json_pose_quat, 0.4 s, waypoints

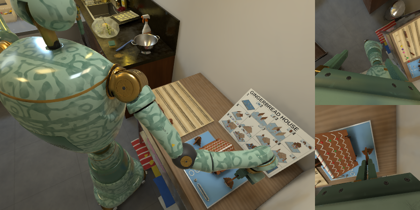R 1 -753 164, -1 1 -100, -71 -70 0, 6. L 346 223 520, 0 0 -100, 0 -100 0, 110. Base. Camera -335 -433 942, 62 16 -77, 29 -96 3
{"right": {"position": [0.001, -0.753, 0.164], "rotation": [0.001, -0.923, 0.385, 0.003], "gripper": 0.006}, "left": {"position": [0.346, 0.223, 0.520], "rotation": [0.000, 1.000, 0.001, 0.000], "gripper": 0.110}, "base": [0.000, 0.000, 0.000]}

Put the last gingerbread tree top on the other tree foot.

{"right": {"position": [0.000, -0.752, 0.144], "rotation": [0.001, -0.923, 0.386, 0.004], "gripper": 0.007}, "left": {"position": [0.347, 0.223, 0.520]}}
